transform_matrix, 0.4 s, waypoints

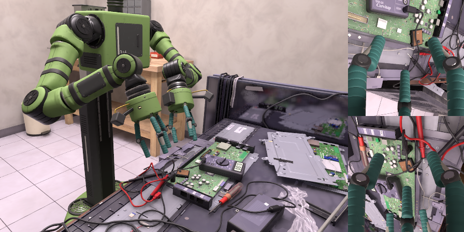R 508 -304 122, 47 -1 -88, -77 -49 -41, 60. L 517 -178 115, 50 -40 -77, 60 -48 64, 60. Camera 847 -776 419, -51 80 -33, 84 55 4
right matrix: 0.430 -0.770 0.471 0.508 -0.872 -0.490 -0.006 -0.304 0.235 -0.408 -0.882 0.122; gripper: 0.060
left matrix: 0.625 0.596 0.504 0.517 0.780 -0.480 -0.400 -0.178 0.003 0.644 -0.765 0.115; gripper: 0.060

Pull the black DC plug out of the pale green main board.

right matrix: 0.440 -0.787 0.432 0.515 -0.872 -0.490 -0.005 -0.301 0.215 -0.375 -0.902 0.114; gripper: 0.048
left matrix: 0.627 0.594 0.504 0.530 0.779 -0.482 -0.401 -0.187 0.005 0.644 -0.765 0.102; gripper: 0.020
